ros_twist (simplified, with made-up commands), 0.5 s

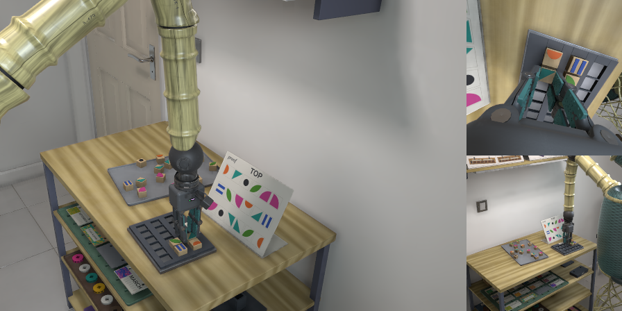R 495 -480 44, 1 0 -100, -82 57 -1, 25. Base. Camera -412 -934 825, 83 30 -47, 36 -93 4

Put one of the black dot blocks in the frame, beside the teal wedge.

twist: {linear: {x: -0.001, y: -0.001, z: 0.008}, angular: {x: -0.01, y: 0.00, z: 0.00}}
gripper: {position: 0.040}
cmd_vel: {linear: {x: 0.000, y: 0.000}, angular: {z: 0.000}}
